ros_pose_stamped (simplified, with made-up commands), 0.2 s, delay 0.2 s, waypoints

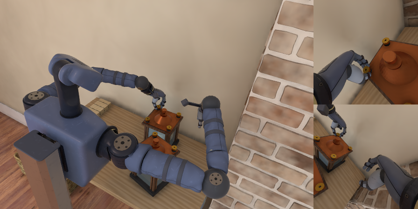R 476 -365 1204, 5 2 -100, 94 34 6, 37, tips 15 21 125, 23 72 125, 6 73 125, -10 40 66, -21 39 59. L 612 -70 1072, 4 -2 -100, -91 41 -5, 17, tips 16 -32 124, 23 -62 125, 6 -64 125, -10 -43 56, -22 -42 50. Base. Camera -450 -606 1994, 71 36 -61, 51 -86 7
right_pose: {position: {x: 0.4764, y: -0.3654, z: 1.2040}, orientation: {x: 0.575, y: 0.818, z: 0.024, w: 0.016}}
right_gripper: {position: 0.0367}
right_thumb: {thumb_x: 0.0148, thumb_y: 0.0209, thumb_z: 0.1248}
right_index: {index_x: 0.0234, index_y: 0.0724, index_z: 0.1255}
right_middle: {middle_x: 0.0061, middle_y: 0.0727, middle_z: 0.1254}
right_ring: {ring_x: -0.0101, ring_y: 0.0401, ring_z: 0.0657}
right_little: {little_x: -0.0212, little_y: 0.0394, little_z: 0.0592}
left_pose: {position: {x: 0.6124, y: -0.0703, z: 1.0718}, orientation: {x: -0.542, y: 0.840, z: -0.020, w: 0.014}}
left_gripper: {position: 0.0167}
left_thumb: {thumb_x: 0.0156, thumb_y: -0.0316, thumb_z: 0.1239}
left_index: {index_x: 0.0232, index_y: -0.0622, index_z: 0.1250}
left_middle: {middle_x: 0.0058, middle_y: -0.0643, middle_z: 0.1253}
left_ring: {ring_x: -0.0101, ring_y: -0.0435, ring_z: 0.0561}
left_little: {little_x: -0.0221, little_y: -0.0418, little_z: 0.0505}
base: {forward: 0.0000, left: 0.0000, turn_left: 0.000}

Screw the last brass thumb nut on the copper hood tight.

right_pose: {position: {x: 0.4765, y: -0.3658, z: 1.2032}, orientation: {x: 0.575, y: 0.818, z: 0.023, w: 0.016}}
right_thumb: {thumb_x: 0.0146, thumb_y: 0.0205, thumb_z: 0.1248}
right_index: {index_x: 0.0234, index_y: 0.0728, index_z: 0.1255}
right_middle: {middle_x: 0.0063, middle_y: 0.0731, middle_z: 0.1255}
right_ring: {ring_x: -0.0103, ring_y: 0.0410, ring_z: 0.0651}
right_little: {little_x: -0.0215, little_y: 0.0394, little_z: 0.0583}
left_pose: {position: {x: 0.6134, y: -0.0705, z: 1.0717}, orientation: {x: -0.379, y: 0.925, z: -0.024, w: 0.010}}
left_gripper: {position: 0.0021}
left_thumb: {thumb_x: 0.0168, thumb_y: -0.0608, thumb_z: 0.1119}
left_index: {index_x: 0.0209, index_y: -0.0480, index_z: 0.1194}
left_middle: {middle_x: 0.0055, middle_y: -0.0492, middle_z: 0.1189}
left_ring: {ring_x: -0.0102, ring_y: -0.0437, ring_z: 0.0561}
left_little: {little_x: -0.0211, little_y: -0.0402, little_z: 0.0520}
base: {forward: -0.0001, left: 0.0000, turn_left: 0.000}
